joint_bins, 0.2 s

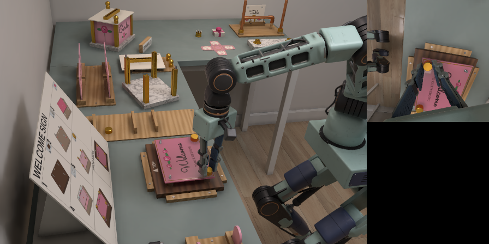R joints -50 38 -53 86 31 71 58, 545 139 70, 0 -1 -100, 91 43 0, 24. Torso joints 187. Base. Camera 823 893 761, -21 -80 -57, -97 21 6

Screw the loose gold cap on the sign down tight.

119 136 111 128 141 133 210 23 128 128 128 128
